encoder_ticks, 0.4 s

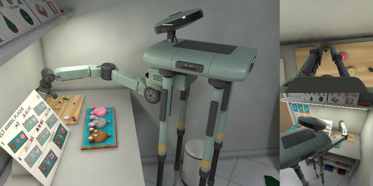R joints 7 99 -90 68 -93 74 -150, 867 333 51, 31 19 -93, 53 -85 0, 26. Torso joints 601. Base. Camera -307 1060 752, 47 -77 -43, -85 -52 1
2131,3172,1022,2820,995,2893,337,26,601,0,0,2048

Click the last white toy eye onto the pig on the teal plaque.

2134,3159,1013,2829,985,2879,344,26,601,0,0,2048
